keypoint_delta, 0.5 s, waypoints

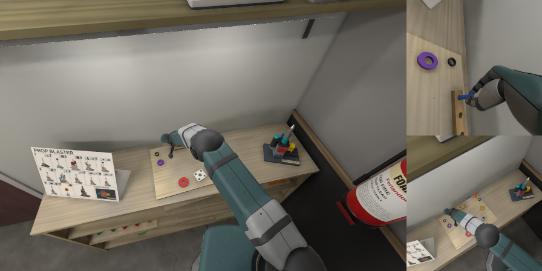R -188 861 625, 19 94 30, -84 0 54, 0, tips 15 36 124, 16 56 126, 6 44 65. Base. Head 11 51. Camera 927, 0 78 63, 100 0 0

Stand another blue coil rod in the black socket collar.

R517456498502500500502500501t502513496i502488496m500501497 B500500500
